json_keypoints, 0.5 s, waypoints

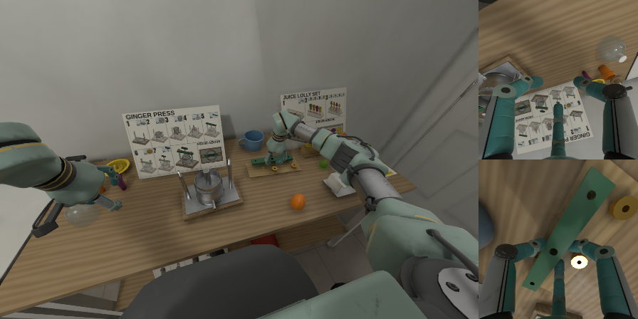R 624 -348 35, 9 -1 -100, -99 10 -9, 36, tips 0 -30 146, 20 14 145, -20 14 145. L 440 250 231, 37 3 -93, -16 99 -3, 56, tips 0 36 147, 31 -18 146, -31 -18 147. Base. Head -16 43. Camera 107 -23 595, 70 -20 -69, -27 -96 0
{"right": {"points": [612.8, -347.5, 154.4, 651.4, -351.0, 37.4, 595.7, -345.6, 32.4], "thumb": [0.0, -29.6, 146.2], "index": [19.9, 13.8, 145.0], "middle": [-20.1, 13.9, 144.6]}, "left": {"points": [395.2, 245.9, 342.3, 433.8, 287.2, 229.8, 445.6, 212.4, 231.9], "thumb": [0.0, 36.1, 146.7], "index": [30.7, -17.9, 146.5], "middle": [-31.2, -17.8, 146.9]}, "base": [0.0, 0.0, 0.000], "head": [-0.278, 0.753]}

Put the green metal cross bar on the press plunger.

{"right": {"points": [604.2, -320.1, 260.9, 633.9, -322.2, 143.0, 594.9, -318.7, 139.6], "thumb": [0.0, -19.2, 142.9], "index": [13.9, 7.8, 142.0], "middle": [-14.1, 7.9, 141.6]}, "left": {"points": [395.1, 246.7, 342.4, 433.5, 287.8, 229.9, 445.2, 213.2, 232.0], "thumb": [0.0, 36.1, 146.8], "index": [30.7, -18.3, 147.0], "middle": [-31.5, -18.0, 147.0]}, "base": [0.1, -0.1, 0.000], "head": [-0.280, 0.753]}
